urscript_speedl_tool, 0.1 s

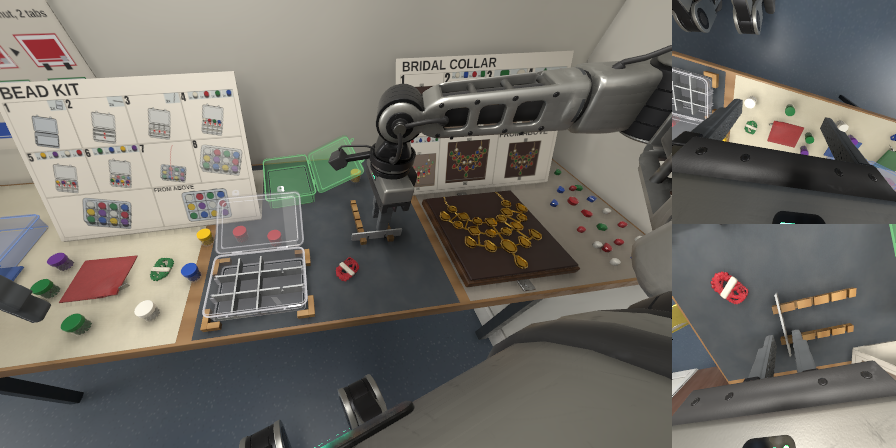R 88 365 336, 0 100 0, -15 0 99, 24. L -382 260 95, 0 100 0, -98 0 -21, 110. Base. Head -23 49. Camera 432, 0 75 66, 100 0 0

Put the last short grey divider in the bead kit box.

speedl(in_tool([0.006, 0.003, 0.106, -0.02, 0.03, 0.05]), a=5) # right
rq_move(214) # right
speedl(in_tool([0.000, 0.000, 0.000, 0.00, 0.00, 0.00]), a=5) # left
rq_move(0) # left
set_base([0.000, 0.000, 0.00])
set_head([0.00, 0.00])
